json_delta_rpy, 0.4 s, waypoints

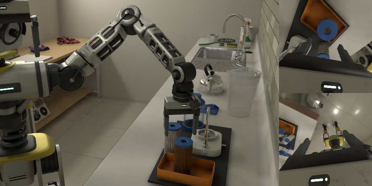R 337 53 477, 0 0 -100, 0 -100 0, 110. L 293 547 155, 0 0 -100, -26 -97 0, 86. Base. Camera 1099 90 647, -87 33 -36, 36 93 0

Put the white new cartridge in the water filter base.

{"right": {"position": {"x": -0.3, "y": -0.1, "z": 0.1}, "rotation": {"roll": 0.0, "pitch": -0.1, "yaw": 0.0}}, "left": {"position": {"x": -82.8, "y": 15.0, "z": 6.8}, "rotation": {"roll": -0.1, "pitch": 0.2, "yaw": 0.0}}}
